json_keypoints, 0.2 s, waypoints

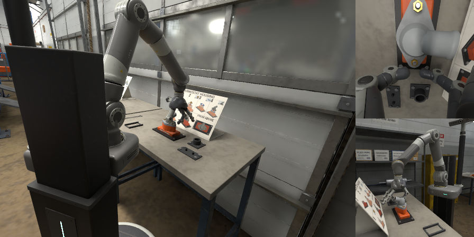R 485 -172 86, 0 0 -100, 86 -50 0, 18, tips 0 -22 158, 30 125 157, 0 19 160, -30 124 157. Base. Camera -425 -399 435, 92 22 -31, 26 -96 8
{"arm": {"points": [485.6, -172.2, 205.8, 469.1, -162.4, 85.8, 501.6, -181.5, 85.8], "thumb": [0.0, -21.6, 157.7], "index": [30.3, 124.8, 156.9], "middle": [0.0, 19.4, 160.1], "ring": [-30.3, 124.4, 156.6]}, "base": [0.0, 0.0, 0.000]}

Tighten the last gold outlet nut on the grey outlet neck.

{"arm": {"points": [485.7, -171.7, 205.7, 469.3, -162.1, 85.7, 501.7, -181.1, 85.7], "thumb": [0.0, -22.1, 158.0], "index": [30.3, 124.9, 156.8], "middle": [0.0, 19.1, 160.0]}, "base": [0.1, 0.0, 0.001]}
